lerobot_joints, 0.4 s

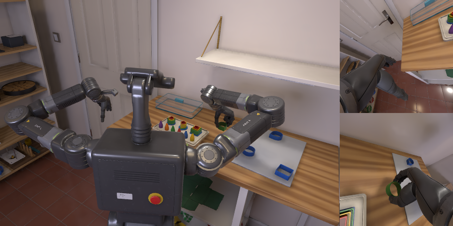R joints 126 52 -118 108 74 -99 116, 485 -344 94, 0 -1 -100, 39 -92 1, 41, tips 15 17 124, 24 74 125, 6 74 126, -10 43 56, -22 42 51. L joints 103 68 -77 123 74 -84 55, 447 271 136, 0 0 -100, -100 0 0, 96, tips 15 12 123, 21 -106 124, 4 -106 125, -13 -107 122, -28 -104 102. Torso joints 252. Base. Camera -617 -131 758, 87 5 -49, 8 -100 2
{"right_j1.pos": 126.0, "right_j2.pos": 52.0, "right_j3.pos": -118.2, "right_j4.pos": 107.8, "right_j5.pos": 74.2, "right_j6.pos": -99.5, "right_j7.pos": 116.2, "right_grip.pos": 43, "right_thumb_x.pos": 14.9, "right_thumb_y.pos": 17.3, "right_thumb_z.pos": 124.3, "right_index_x.pos": 23.6, "right_index_y.pos": 73.5, "right_index_z.pos": 125.2, "right_middle_x.pos": 6.3, "right_middle_y.pos": 73.7, "right_middle_z.pos": 125.5, "right_ring_x.pos": -9.8, "right_ring_y.pos": 42.7, "right_ring_z.pos": 56.0, "right_little_x.pos": -22.0, "right_little_y.pos": 41.6, "right_little_z.pos": 50.9, "left_j1.pos": 103.5, "left_j2.pos": 68.2, "left_j3.pos": -77.4, "left_j4.pos": 123.4, "left_j5.pos": 74.0, "left_j6.pos": -84.4, "left_j7.pos": 54.8, "left_grip.pos": 100, "left_thumb_x.pos": 15.1, "left_thumb_y.pos": 12.0, "left_thumb_z.pos": 123.1, "left_index_x.pos": 21.1, "left_index_y.pos": -105.7, "left_index_z.pos": 124.2, "left_middle_x.pos": 4.0, "left_middle_y.pos": -106.2, "left_middle_z.pos": 125.3, "left_ring_x.pos": -12.5, "left_ring_y.pos": -106.9, "left_ring_z.pos": 121.5, "left_little_x.pos": -28.1, "left_little_y.pos": -104.4, "left_little_z.pos": 102.2, "t1.pos": 252.1, "forward.pos": 0.0, "left.pos": 0.0, "turn_left.pos": 0.0}

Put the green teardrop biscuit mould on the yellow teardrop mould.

{"right_j1.pos": 121.5, "right_j2.pos": 22.4, "right_j3.pos": -119.4, "right_j4.pos": 82.5, "right_j5.pos": 95.9, "right_j6.pos": -106.5, "right_j7.pos": 142.3, "right_grip.pos": 27, "right_thumb_x.pos": 14.8, "right_thumb_y.pos": 26.8, "right_thumb_z.pos": 123.3, "right_index_x.pos": 23.2, "right_index_y.pos": 67.9, "right_index_z.pos": 124.7, "right_middle_x.pos": 6.3, "right_middle_y.pos": 69.0, "right_middle_z.pos": 124.4, "right_ring_x.pos": -10.2, "right_ring_y.pos": 42.4, "right_ring_z.pos": 56.4, "right_little_x.pos": -21.5, "right_little_y.pos": 41.6, "right_little_z.pos": 51.2, "left_j1.pos": 103.5, "left_j2.pos": 68.3, "left_j3.pos": -77.3, "left_j4.pos": 123.5, "left_j5.pos": 74.1, "left_j6.pos": -84.4, "left_j7.pos": 54.8, "left_grip.pos": 100, "left_thumb_x.pos": 15.1, "left_thumb_y.pos": 12.0, "left_thumb_z.pos": 123.1, "left_index_x.pos": 21.1, "left_index_y.pos": -105.7, "left_index_z.pos": 124.2, "left_middle_x.pos": 4.0, "left_middle_y.pos": -106.2, "left_middle_z.pos": 125.3, "left_ring_x.pos": -12.5, "left_ring_y.pos": -106.9, "left_ring_z.pos": 121.5, "left_little_x.pos": -28.1, "left_little_y.pos": -104.4, "left_little_z.pos": 102.2, "t1.pos": 251.4, "forward.pos": -0.1, "left.pos": 0.0, "turn_left.pos": 0.0}
